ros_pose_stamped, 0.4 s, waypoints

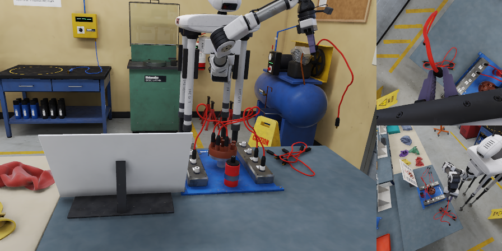R 674 270 502, 20 26 -95, 80 -61 1, 15. Base. Camera 1870 -416 605, -93 14 -33, 14 99 4
pose: {position: {x: 0.6736, y: 0.2701, z: 0.5022}, orientation: {x: -0.884, y: -0.438, z: -0.149, w: 0.071}}
gripper: {position: 0.0153}
base: {forward: 0.0000, left: 0.0000, turn_left: 0.000}

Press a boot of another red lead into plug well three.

pose: {position: {x: 0.6736, y: 0.2700, z: 0.5024}, orientation: {x: -0.884, y: -0.438, z: -0.150, w: 0.071}}
gripper: {position: 0.0000}
base: {forward: -0.0001, left: -0.0001, turn_left: 0.000}
